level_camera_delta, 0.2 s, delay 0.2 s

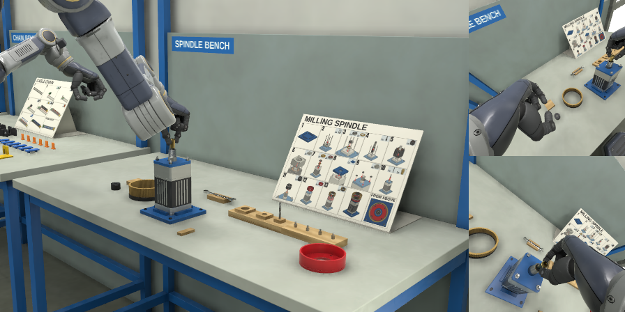R -174 307 1559, 3 100 6, 70 -6 71, 3, tips 15 34 125, 16 61 126, 7 44 67, -10 42 60, -21 40 54. L -459 230 1775, 18 94 -29, -86 1 -51, 8, tips 18 -30 106, 18 -64 108, 6 -44 74, -10 -40 66, -21 -39 59. Base. Camera 1382, 0 22 98, 100 -1 0

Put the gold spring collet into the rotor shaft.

R499508500500500500497t501504499i501495499m500500500r500500500l500500500 L500500500500500500501t500500500i499500500m500500500r500500499l500500500 B500500500
